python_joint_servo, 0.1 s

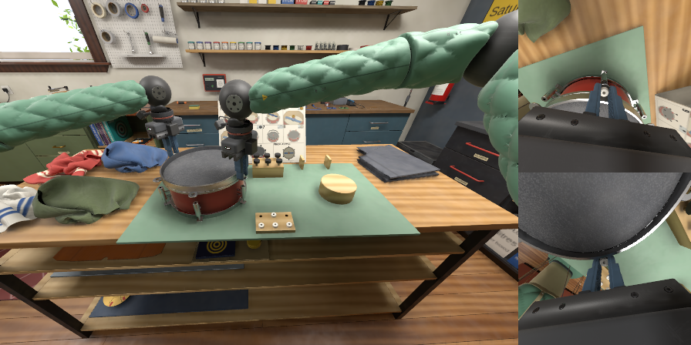R joints 121 24 -105 116 -66 77 23, 596 63 136, 0 0 -100, 89 -45 0, 14. L joints 106 58 -92 107 101 -98 -68, 735 334 135, 0 0 -100, 89 -45 0, 14. Torso joints 482. Base. Head 1 32. Camera 151 5 422, 84 1 -54, 2 -100 0
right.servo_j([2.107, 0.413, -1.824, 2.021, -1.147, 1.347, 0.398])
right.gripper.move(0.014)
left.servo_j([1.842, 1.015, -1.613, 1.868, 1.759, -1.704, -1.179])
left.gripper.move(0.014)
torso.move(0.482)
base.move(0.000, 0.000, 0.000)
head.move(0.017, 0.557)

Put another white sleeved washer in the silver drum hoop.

right.servo_j([2.103, 0.413, -1.827, 2.022, -1.152, 1.344, 0.400])
right.gripper.move(0.000)
left.servo_j([1.838, 1.016, -1.613, 1.870, 1.756, -1.700, -1.178])
left.gripper.move(0.000)
head.move(0.020, 0.557)
